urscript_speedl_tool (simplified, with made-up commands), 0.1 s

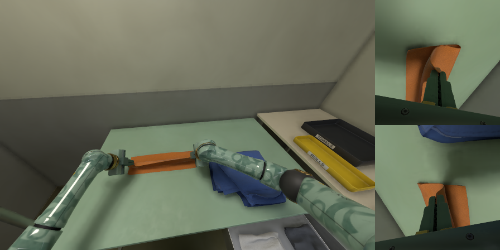R 43 568 438, -18 84 50, 10 53 -84, 2. L -301 568 400, 24 81 54, -12 -53 84, 2. Base. Head -8 38. Camera 1427, 0 62 79, 100 0 0

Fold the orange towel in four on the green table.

right: speedl(in_tool([0.000, 0.011, -0.004, 0.00, 0.00, 0.00]), a=5)
right: rq_move(247)
left: speedl(in_tool([-0.003, -0.010, 0.002, 0.00, 0.00, 0.00]), a=5)
left: rq_move(247)
set_base([0.000, 0.000, 0.00])
set_head([0.00, 0.00])
